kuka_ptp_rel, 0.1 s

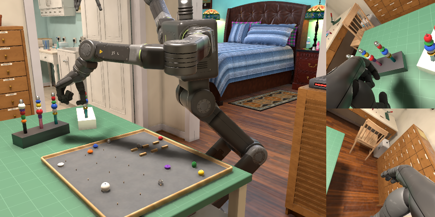R joints 3 128 31 92 120 -77 21, 417 -370 479, 0 0 -100, 100 0 0, 96, tips 15 -12 123, 21 106 124, 4 106 125, -13 107 122, -28 104 102. L joints 86 61 -82 105 77 -56 16, 519 243 129, 0 1 -100, -87 50 1, 16, tips 17 -25 107, 17 -69 108, 7 -43 74, -10 -40 66, -21 -39 60. Torso joints 259. Base. Camera 479 1350 423, -24 -93 -28, -97 26 -1

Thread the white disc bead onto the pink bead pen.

L: PTP_REL {A1 -1.62, A2 1.18, A3 0.41, A4 -2.90, A5 3.23, A6 1.93, A7 -6.66}
L: GRIP(16.2)
